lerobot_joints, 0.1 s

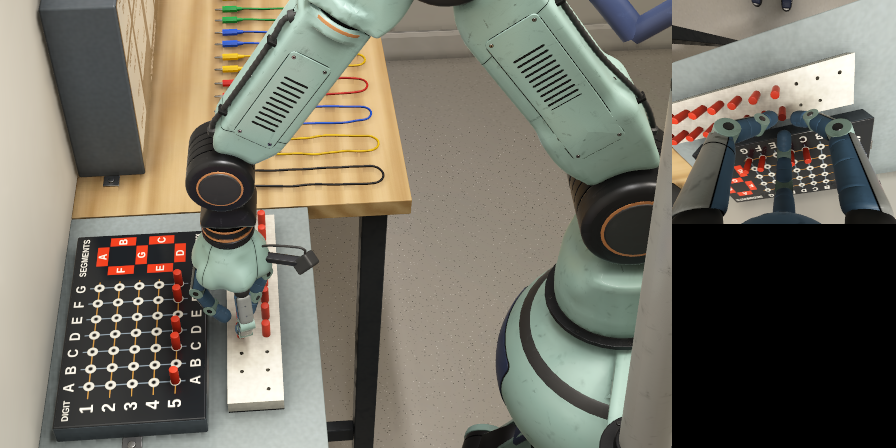R joints -17 24 117 -4 33 -47, 397 123 65, -1 0 -100, 40 92 0, 18, tips 0 -17 147, 15 9 146, -14 9 146. Torso joints 288. Base. Camera 57 838 1036, 20 -67 -72, -96 -29 1
{"j1.pos": -16.5, "j2.pos": 23.7, "j3.pos": 117.4, "j4.pos": -3.5, "j5.pos": 32.6, "j6.pos": -47.3, "grip.pos": 13, "thumb_x.pos": 0.0, "thumb_y.pos": -17.2, "thumb_z.pos": 146.7, "index_x.pos": 14.8, "index_y.pos": 8.8, "index_z.pos": 146.5, "middle_x.pos": -14.5, "middle_y.pos": 8.5, "middle_z.pos": 146.4, "t1.pos": 288.4, "forward.pos": 0.0, "left.pos": 0.0, "turn_left.pos": 0.0}

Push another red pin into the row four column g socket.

{"j1.pos": -16.3, "j2.pos": 23.7, "j3.pos": 117.7, "j4.pos": -3.8, "j5.pos": 32.5, "j6.pos": -47.2, "grip.pos": 13, "thumb_x.pos": 0.0, "thumb_y.pos": -16.8, "thumb_z.pos": 146.0, "index_x.pos": 15.2, "index_y.pos": 8.9, "index_z.pos": 146.6, "middle_x.pos": -14.4, "middle_y.pos": 8.4, "middle_z.pos": 146.4, "t1.pos": 288.4, "forward.pos": 0.0, "left.pos": 0.0, "turn_left.pos": 0.0}
